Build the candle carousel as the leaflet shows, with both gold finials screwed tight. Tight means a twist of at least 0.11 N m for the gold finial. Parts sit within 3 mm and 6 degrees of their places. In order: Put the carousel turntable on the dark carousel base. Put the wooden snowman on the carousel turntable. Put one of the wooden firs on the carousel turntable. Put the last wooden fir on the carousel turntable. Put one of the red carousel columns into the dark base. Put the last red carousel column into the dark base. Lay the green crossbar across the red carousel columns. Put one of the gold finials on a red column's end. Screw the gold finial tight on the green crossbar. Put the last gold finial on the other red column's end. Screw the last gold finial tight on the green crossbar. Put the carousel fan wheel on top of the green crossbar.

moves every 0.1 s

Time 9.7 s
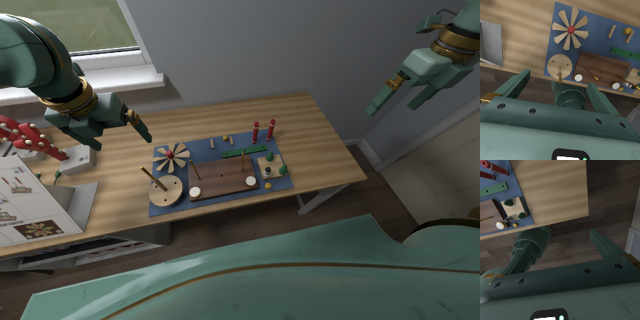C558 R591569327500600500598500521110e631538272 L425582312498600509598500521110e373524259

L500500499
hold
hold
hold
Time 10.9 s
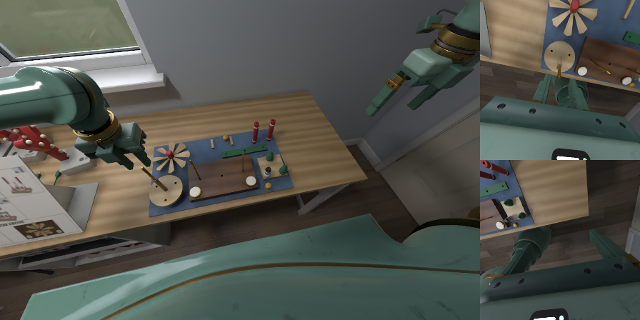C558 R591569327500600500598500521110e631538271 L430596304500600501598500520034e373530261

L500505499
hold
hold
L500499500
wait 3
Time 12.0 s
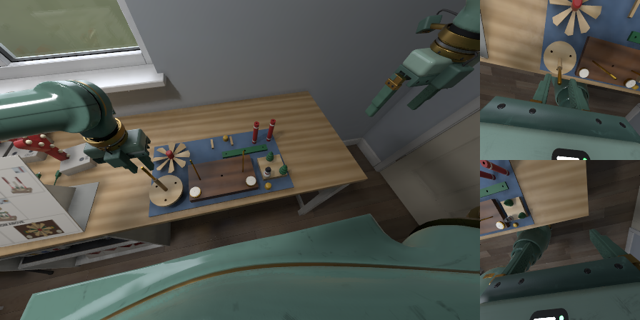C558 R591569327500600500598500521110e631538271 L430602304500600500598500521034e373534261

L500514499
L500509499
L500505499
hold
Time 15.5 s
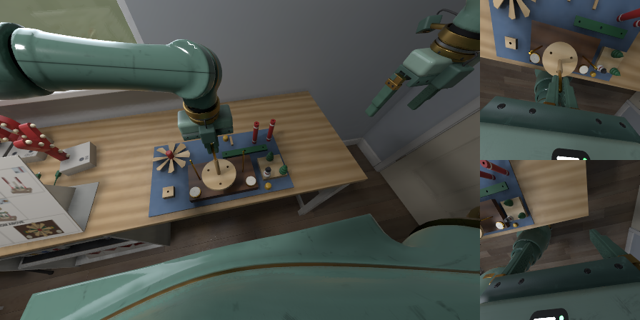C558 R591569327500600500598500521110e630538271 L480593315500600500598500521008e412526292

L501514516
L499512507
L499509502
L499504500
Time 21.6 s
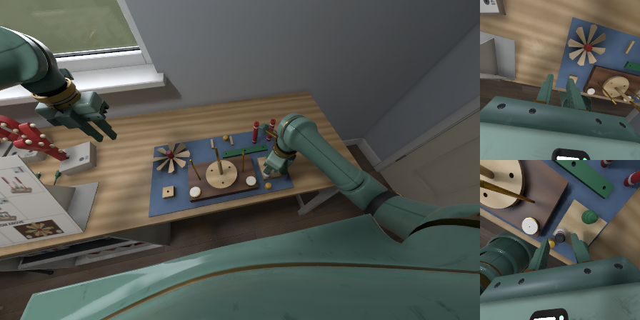C558 R525629322485598510555499584042e588601276 L402591324500600500598499521027e371533258

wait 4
L501499500
hold
hold
L500499499
hold
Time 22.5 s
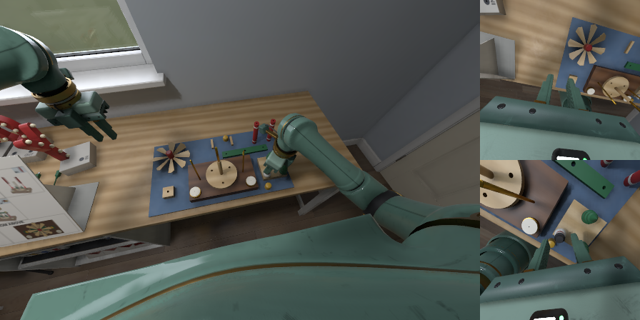C558 R525629322485598510555499584042e588601276 L403591324500600500598500521027e371533258

R500501500
R499507500
R497513500
R498516500
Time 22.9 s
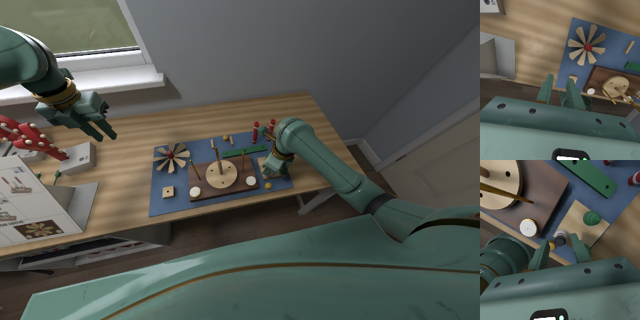C558 R524632322485598510555499584042e587602274 L403591324500600500598500521027e371533258

R500517500
R500513500
R500509499
hold
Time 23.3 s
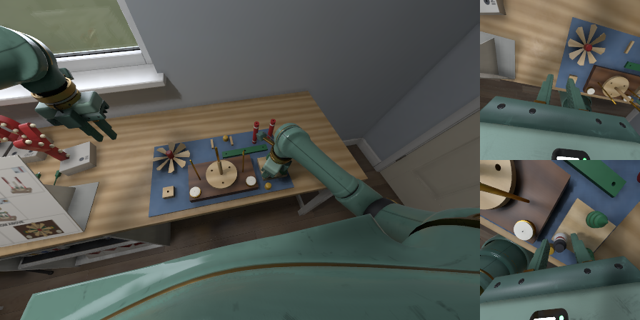C558 R524638322485598510555499584042e586604271 L403591324500600500598500521027e371533258

hold
hold
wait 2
R500500500500500500460
R500500500500500500460
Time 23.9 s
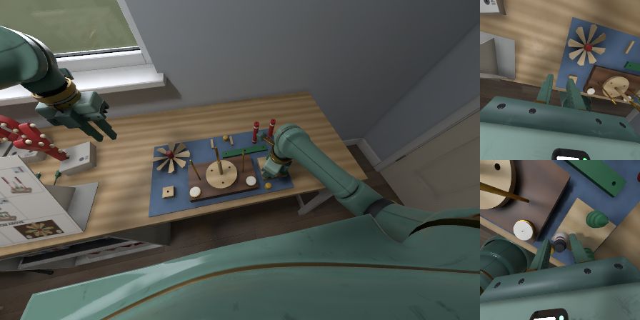C558 R524638322485598510555499584022e586604271 L403591324500600500598500521027e371533258

R500500500500500500478
hold
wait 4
R500492499
R499484499e499498505
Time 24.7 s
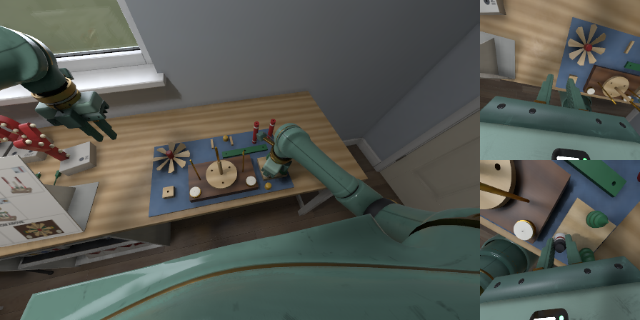C558 R524637322485598510555499584022e586603272 L403591324500600500598500521027e371533258

R495479495
R488477490
R481475482
R473474477
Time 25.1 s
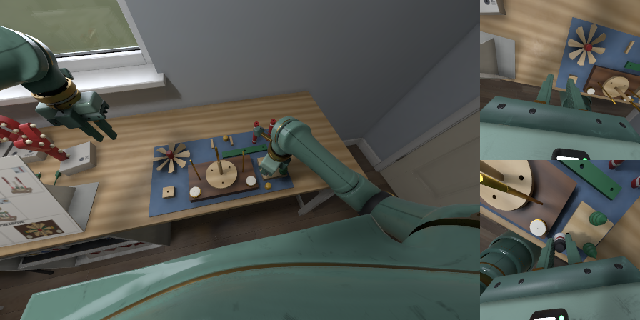C558 R519627318485598511555499584022e584602277 L403591324500600500598500521027e371533258

R466478475e486487532
R461483476e482483538
R459489481e474485534
R458495487e466492523
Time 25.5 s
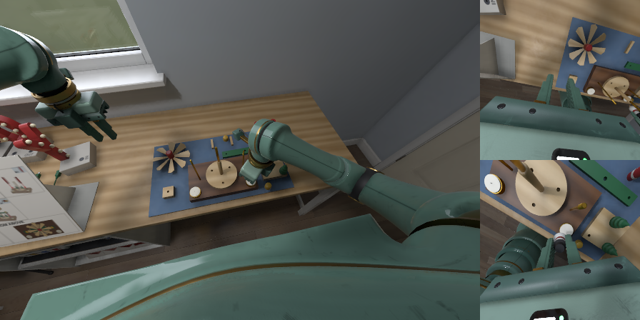C558 R504620308486598511555498584022e577596290 L403591324500600500598500521027e371533258

R458500494e461500512
R459503500e460504504
R464506505e465505498
R471508509e471505495
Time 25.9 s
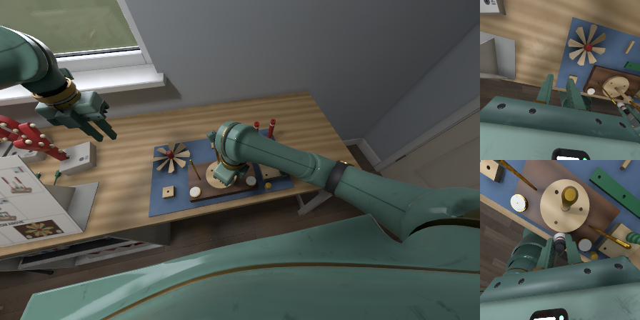C558 R487621308486598510555499584022e561597293 L403591324500600500598500521027e371533258

R481509508
R490508505
R496508503
R499507501501500500500
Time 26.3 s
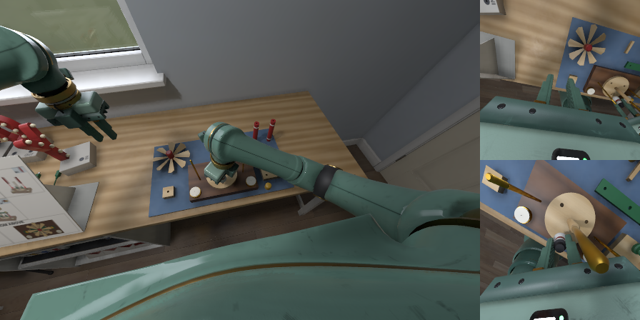C558 R482625310485598510555499584022e556598291 L403591324500600500598500521027e371533258

R500504500
hold
hold
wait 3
R500504499
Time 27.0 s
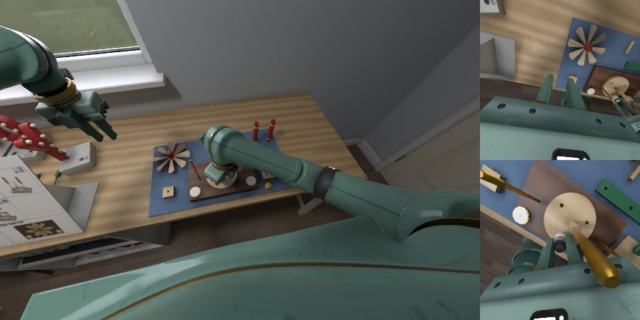C558 R481626311485598511555499584022e556599291 L403591324500600500598500521027e371533258

R500507499
R500507498
R500505499
R500504500
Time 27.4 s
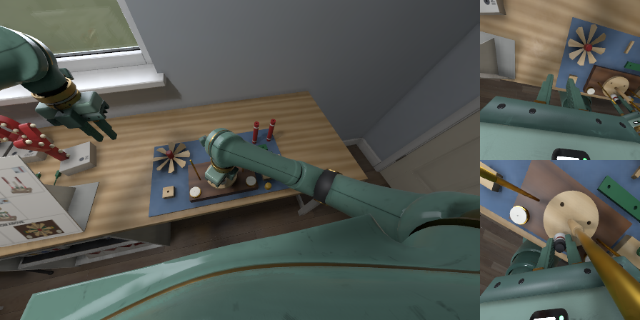C558 R481629310486598511555499584022e556600289 L403591324500600500598500521027e371533258

R500504500
R500504500
R500504499
hold
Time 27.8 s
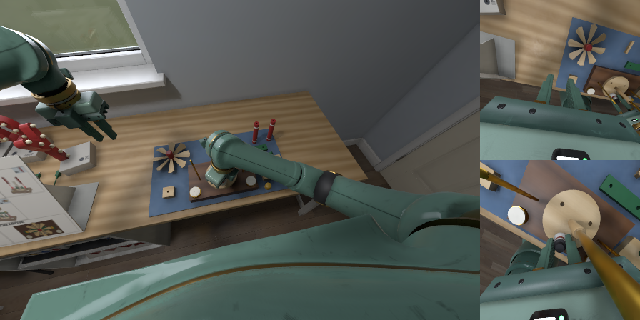C558 R481631310486598511555499584022e556601288 L403591324500600500598500521027e371533258

hold
R500500500
hold
hold
R500500500500500500512
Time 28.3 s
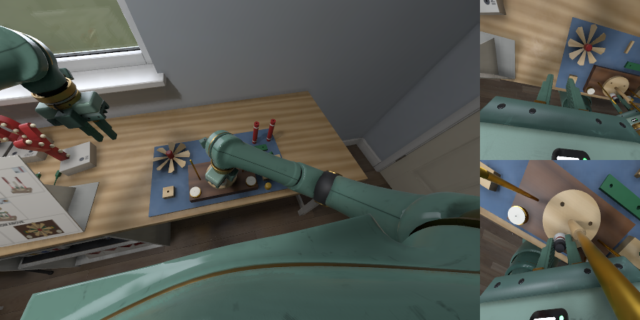C558 R481631310486598511555499584022e556601288 L403591324500600500598500521027e371533258

hold
hold
hold
hold
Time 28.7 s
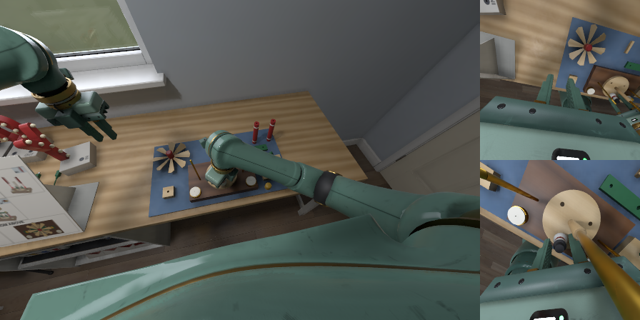C558 R481631310486598511555499584034e556601288 L403591324500600500598500521027e371533258

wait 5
R501499499
hold
hold
R500500500
hold
R500498500500500500515
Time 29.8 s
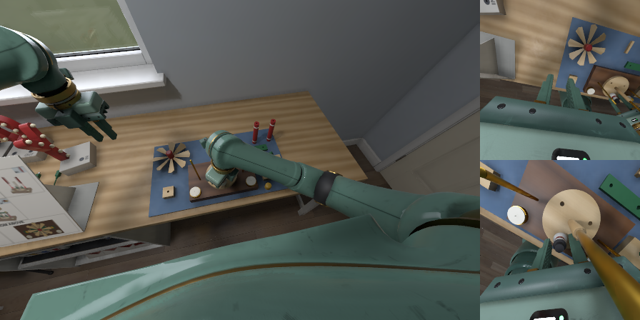C558 R481631310486598511555499584036e556601288 L403591324500600500598500521027e371533258

R500492500
R500485500
R501481499e497494507
R502480499500499500500e499493508
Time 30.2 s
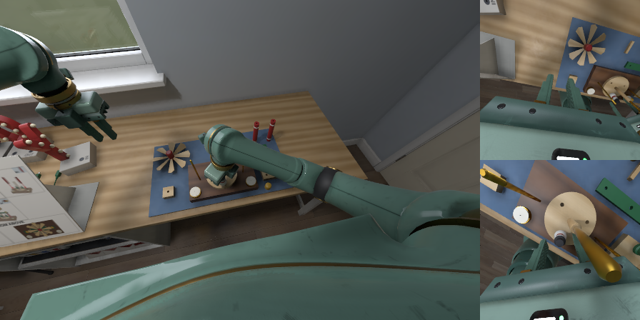C558 R482625310485598511555499584049e556599291 L403591324500600500598500521027e371533258

R509483496500497501500e507495506
R518487494501493502500
R529490494501489503500
R538491496502487504500
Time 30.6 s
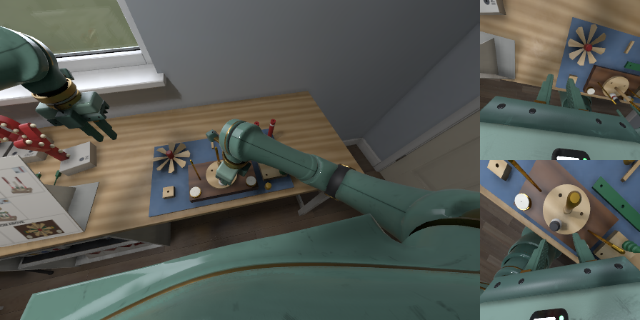C558 R491619308480598511544499590049e563598292 L403591324500600500598500521027e371533258

R542494503502486504500e545503486
R542498510501485504500e543503481
R542502518501483505500e540501478
R540505525501483505500e535499479
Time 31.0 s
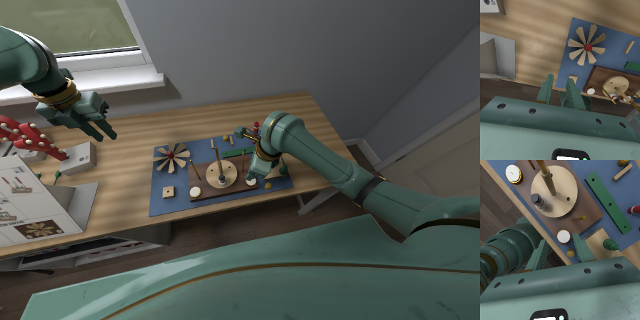C558 R508619314472596507523499597049e582599284 L403591324500600500598500521027e371533258

R537509532501483505500e526499483
R533512536501483506500
R528513538501483506500
R526513540501484505500
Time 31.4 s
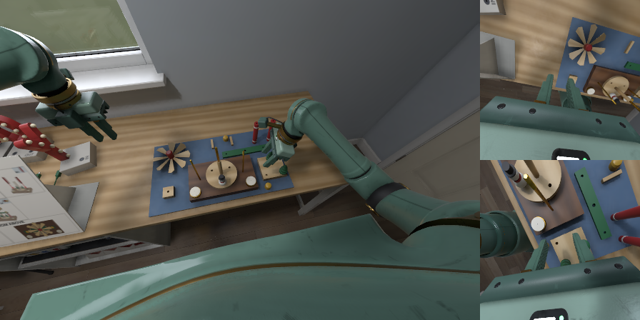C558 R522624329463593499498500600049e590598280 L403591324500600500598500521027e371533258

R522513536501485505500
R517512530500487504500e491500508
R510513518500491503500
R506513509501495502500
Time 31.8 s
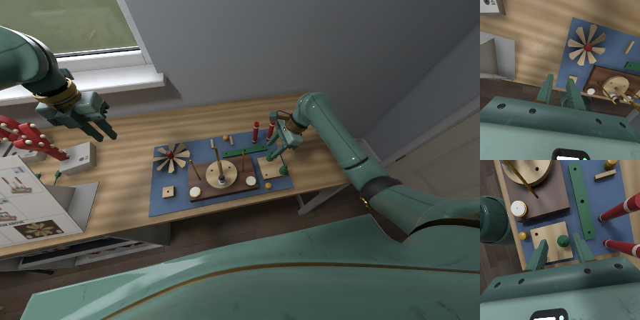C558 R528630339458591492481500598049e587597283 L403591324500600500598500521027e371533258

R502512503
R501509501500499499500
R500505500
hold
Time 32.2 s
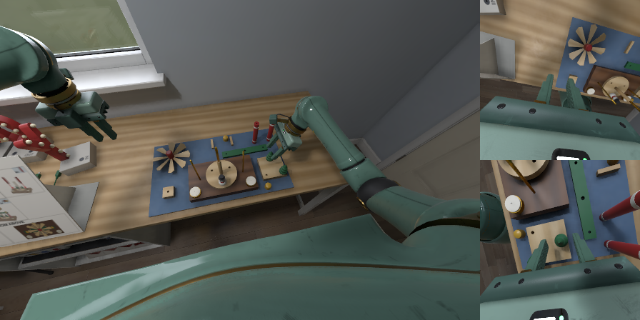C558 R529633340459591491479500598049e586598282 L403591324500600500598500521027e371533258

hold
hold
hold
R499507499501500500500
R499514498
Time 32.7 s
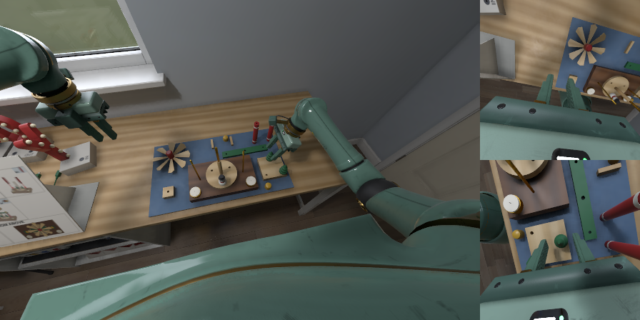C558 R528635340459591492479499598049e585599282 L403591324500600500598500521027e371533258

R499518498
R500518499
R501515500
R500509500
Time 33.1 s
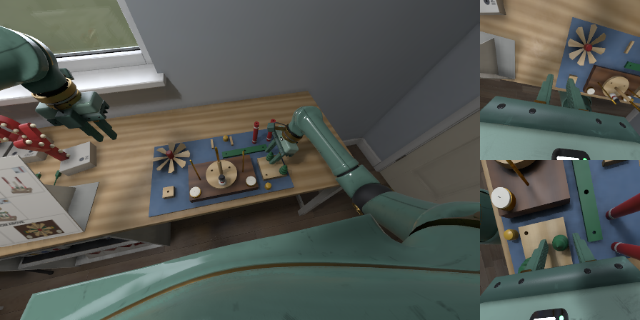C558 R528642340459591492479499598049e583601280 L403591324500600500598500521027e371533258

R500504499
R500501499
hold
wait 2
R500500500501500500460
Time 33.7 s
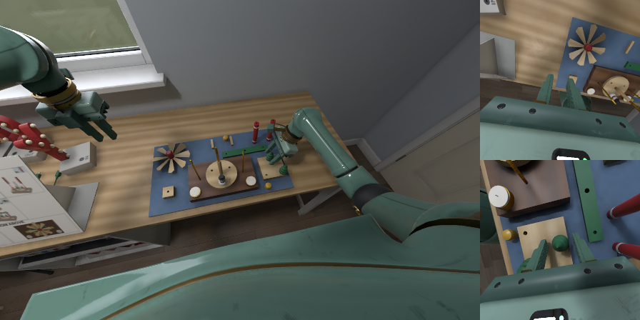C558 R528643340459591492480499598049e583601279 L403591324500600500598500521027e371533258

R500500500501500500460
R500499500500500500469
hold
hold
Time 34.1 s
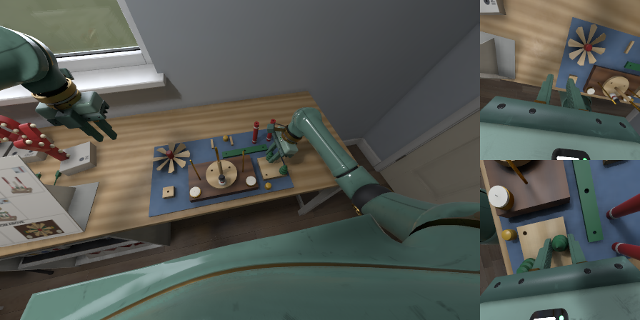C558 R528642340459591493479499598031e583601279 L403591324500600500598500521027e371533258

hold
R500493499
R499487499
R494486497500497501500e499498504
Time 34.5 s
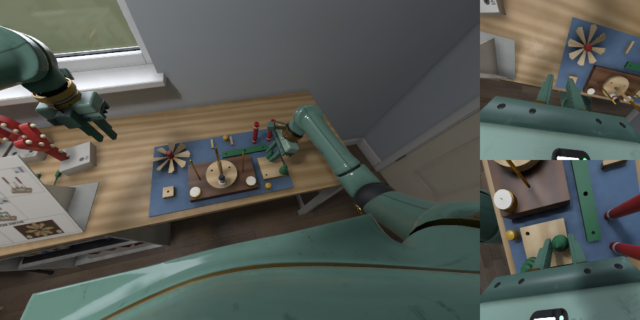C558 R528639340459591493479498598032e584600280 L403591324500600500598500521027e371533258

R488488494500492501500e494499507
R477485492500482500500e488495517
R469482491500473500500e481490527
R464480493499467500500e473485534
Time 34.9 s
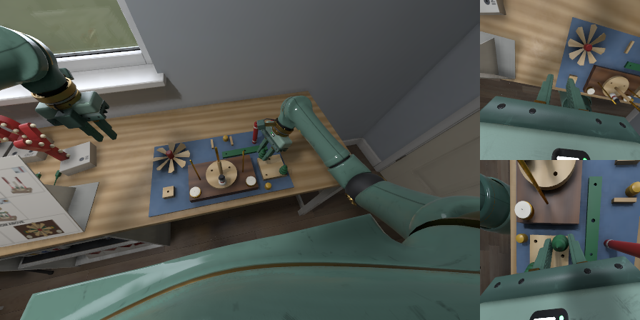C558 R519634337462591483456498590031e579598286 L403591324500600500598500521027e371533258

R462480496499465500500e466482536
R461482498500465500500
R460485499500465500500
R460488498500465500500
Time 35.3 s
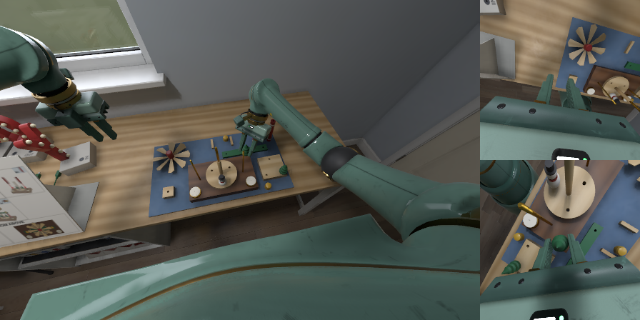C558 R500626336478591464414499550031e563590300 L403591324500600500598500521027e371533258

R459491496501465500500e452474522
R460496492501465501500e454474516
R462499488501465501500e452477509
R464502483501466500500e452481501
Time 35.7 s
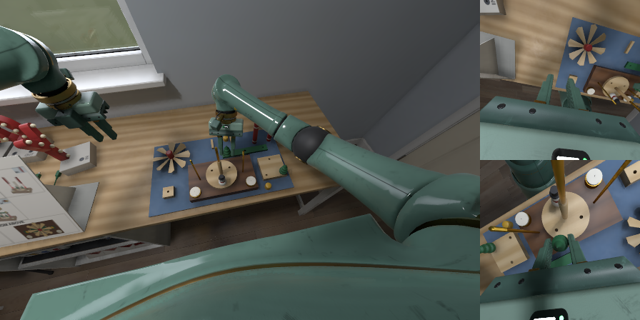C558 R484625332499591458400499500031e542579308 L403591324500600500598500521027e371533258

R466504479501467500500e454485494
R471505479501471501500e461489493
R477506481500477501500e471492492
R485507487500488500500e481497492
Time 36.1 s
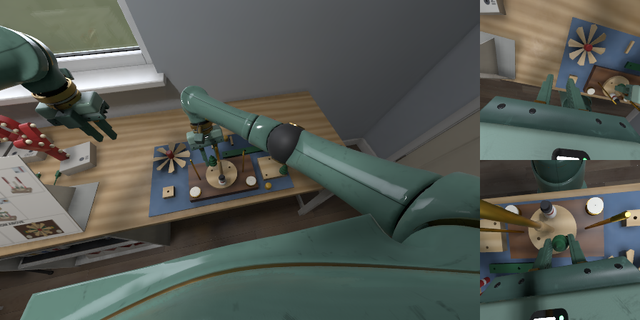C558 R472627323516591461408500462031e525574305 L403591324500600500598500521027e371533258

R491507492500496500500e490500493
R496507496
R499507498
hold
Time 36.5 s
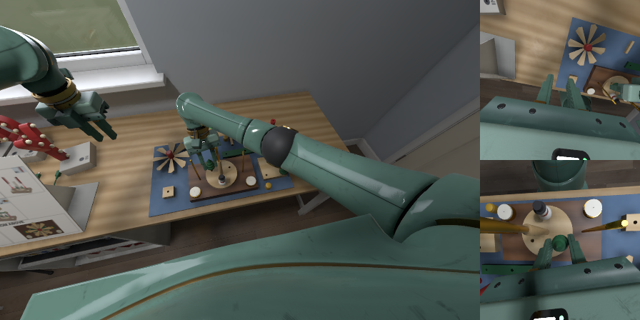C558 R471631322516591461408500461031e522574303 L403591324500600500598500521027e371533258

hold
hold
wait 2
R501503499
R501506498
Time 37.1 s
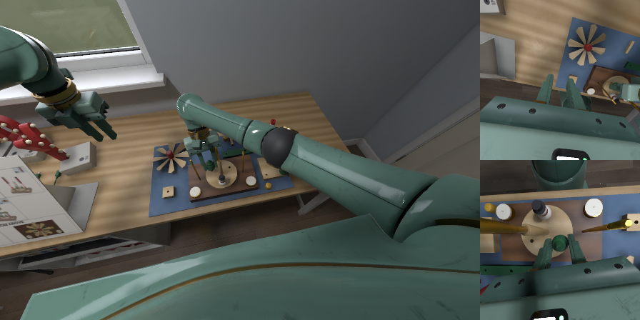C558 R471631322516591461408500461031e522574303 L403591324500600500598500521027e371533258

R501507498
R500505499
R500504500
R500504499
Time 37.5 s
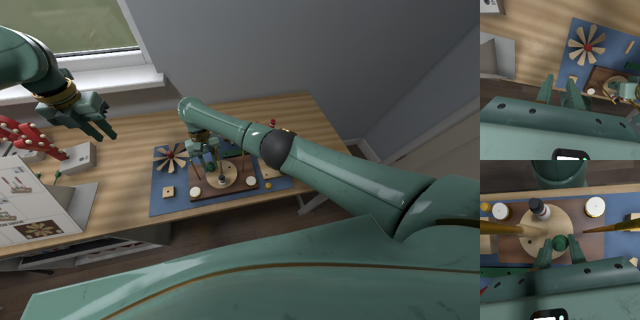C558 R471634322516591461408500461031e521575302 L403591324500600500598500521027e371533258

R500504499501500500500
R500504499
hold
hold
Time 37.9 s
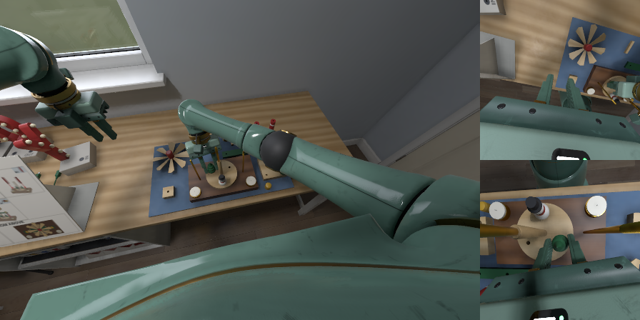C558 R471635321516591462408500461031e521576301 L403591324500600500598500521027e371533258

hold
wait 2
R500500500500500500510
R500500500500500500509
R500499500
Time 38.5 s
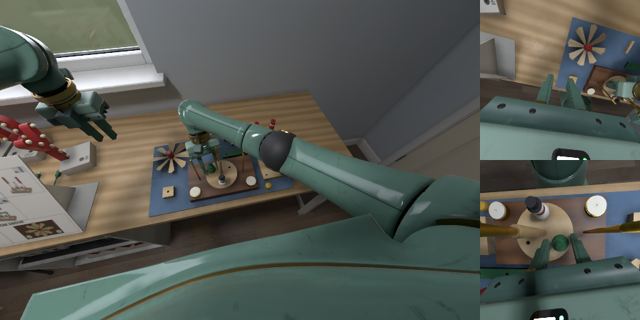C558 R471635321516591462408500461040e521576301 L403591324500600500598500521027e371533258

hold
hold
hold
R499491502
R498483506
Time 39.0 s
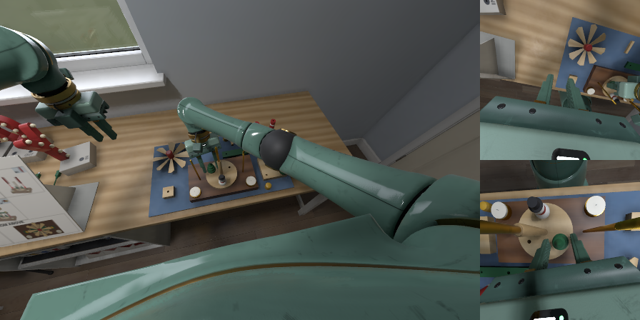C558 R470633322516591462408500461040e521575302 L403591324500600500598500521027e371533258

R496478510
R495477511
R496478510
R497481507
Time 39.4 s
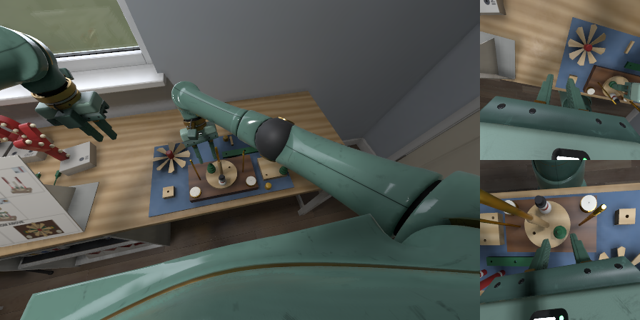C558 R469624327516591462408500461040e518568304 L403591324500600500598500521027e371533258

R499488504
hold
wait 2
R500499499
Re504506504 L500498499e499502500
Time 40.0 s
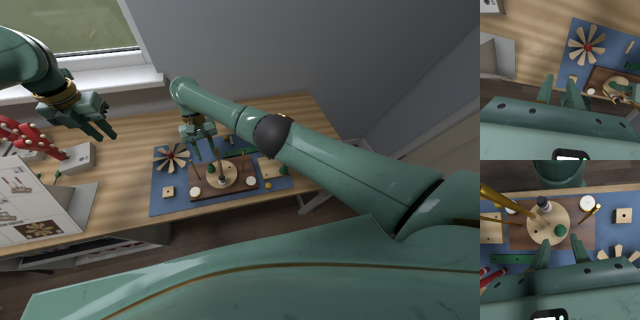C558 R468622327516591462408500461040e517566304 L403591324500600500598500521027e371533258

R501499500e507511507 Le498505501
R501499501e508515510 Le498508501
Re508514511 Le498508502
R500500499e507513512 L500499500e498509502
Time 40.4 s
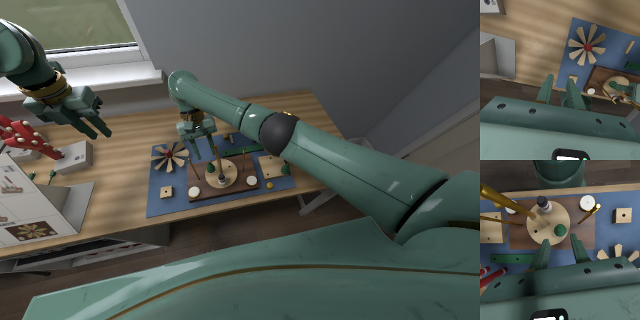C558 R469616325516591462408500461040e521566306 L403585321500600500598500521027e371530256

Re506510510 L501500500e498508502
R500500500499500500500 Le499507502
hold
hold
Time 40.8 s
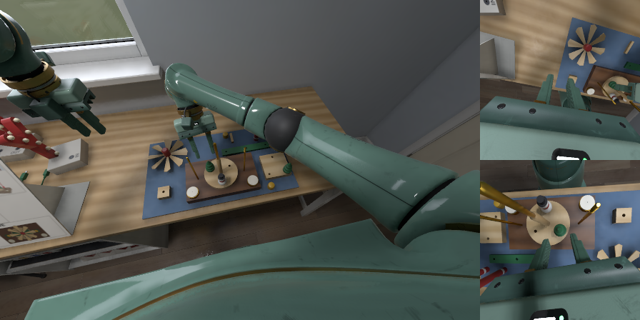C558 R469612323516591462408500461040e523565307 L404581320500600500598500521027e370528255

hold
hold
hold
R508499501501502500509
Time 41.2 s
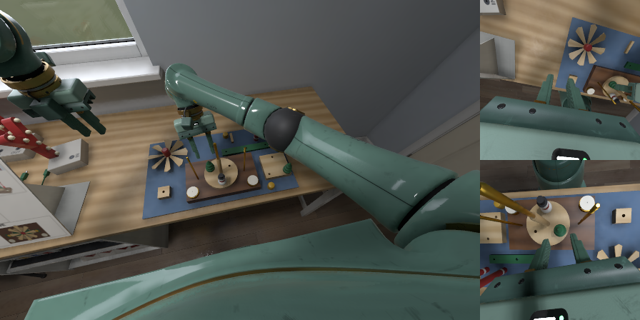C558 R469612323516591462408500461040e523565307 L404581320500600500598500521027e370528255

R517497503501503501500e527499513
R529496505502505501500e543495520
R539495507502507501500
R546495507502509501500
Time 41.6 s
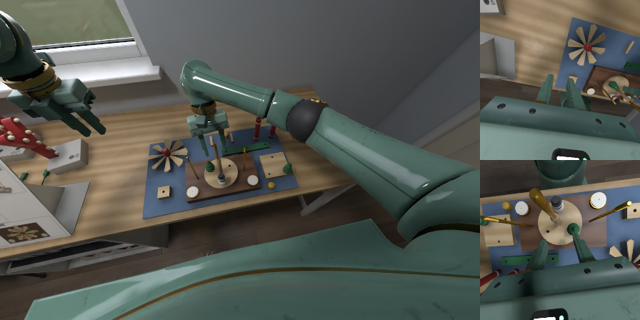C558 R480610326512592464405500468049e539564314 L404581320500600500598500521027e370528255

R549495506502510500500
R550496504502510500500
R550498503502509500500
R551500501502509500500
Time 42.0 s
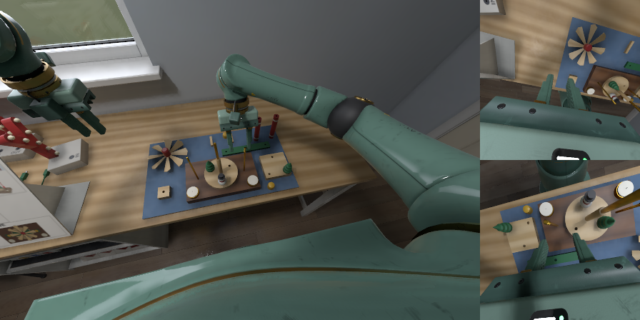C558 R500609328506594466402500481049e563565316 L404581320500600500598500521027e370528255

R551502499502510500500
R550505496502510500500e552507484
R550508493502509500500
R549511490502507500500
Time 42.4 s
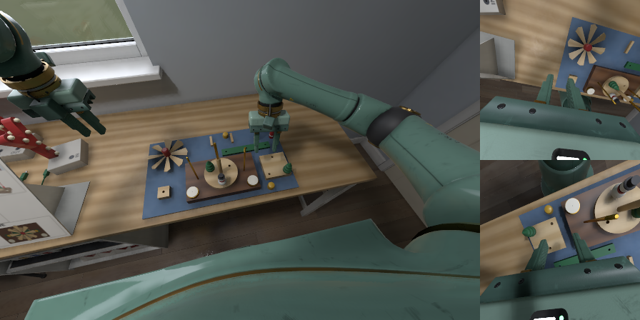C558 R521611326501595470400499495049e585567309 L404581320500600500598500521027e370528255

R547514487501504500500
R541515487500502499500
R533515489
R521514493
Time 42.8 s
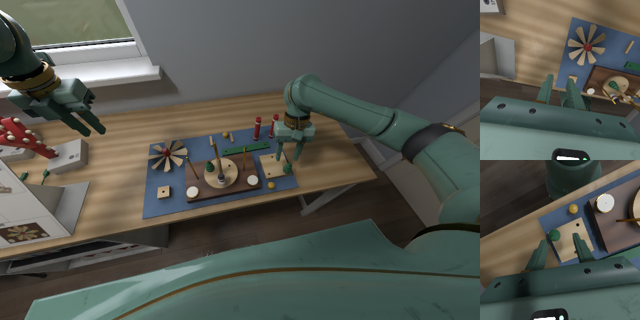C558 R539617321500596471400500499049e601569299 L404581320500600500598500521027e370528255

R512513496
R505510498
R502508499
hold
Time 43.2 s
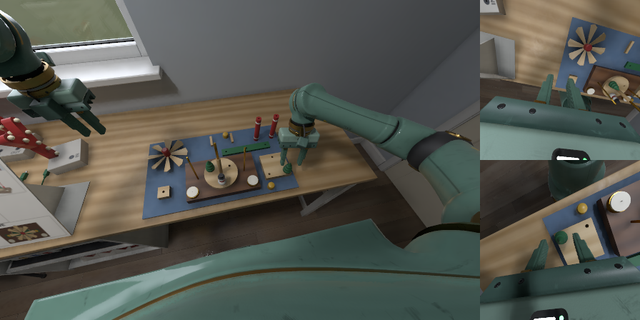C558 R542622320500595470400500499049e603571296 L404581320500600500598500521027e370528255

hold
hold
hold
hold
R499508499
